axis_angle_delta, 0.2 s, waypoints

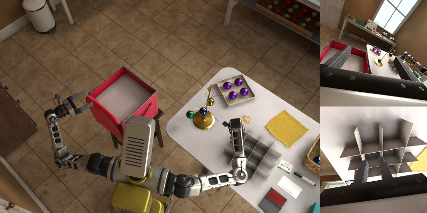R 457 -488 890, -4 -28 -96, 97 -26 3, 28. L 373 393 1180, 75 -66 -7, -61 -73 31, 110. Base. Camera -325 -254 2569, 47 15 -87, 26 -97 -3

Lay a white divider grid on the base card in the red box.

right position: 1.8 -4.7 -1.5; rotation: -0.40 0.40 -0.82 7.3; gripper: 3.0
left position: 0.0 0.0 0.0
base: 0.0 0.0 0.0
